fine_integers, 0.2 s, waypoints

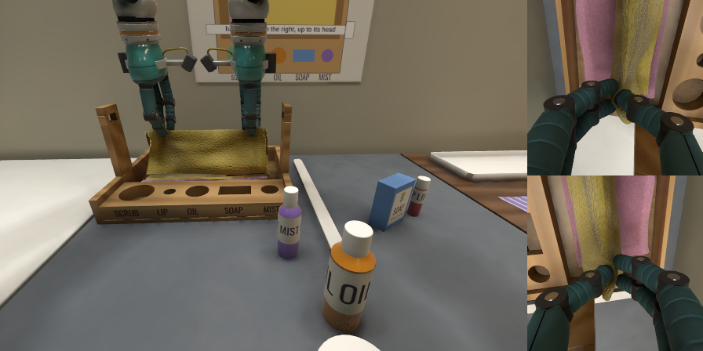R 667 -60 880, 16 -2 -99, 98 -10 16, 0, tips 0 -11 147, 12 6 147, -12 7 148. L 685 114 881, 15 -1 -99, -98 9 -15, 0, tips 0 9 147, 12 -5 148, -12 -6 147. Base. Head -9 26. Camera 194 -14 998, 89 -14 -43, -15 -99 0
66684,-6027,88027,22415,20188,1574,15,0,-1064,14671,1151,622,14740,-1151,699,14837,68543,11385,88051,-20445,22415,-1702,0,0,937,14663,1151,-508,14791,-1152,-581,14714,0,0,0,-1506,4498

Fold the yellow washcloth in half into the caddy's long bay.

68167,-6252,88027,21992,19792,2370,0,0,673,13884,1152,-615,14161,-1151,-737,14200,70026,11160,88051,-20085,22014,-2557,0,0,-744,13816,1152,873,14089,-1152,579,14153,20,52,5,-1478,4496
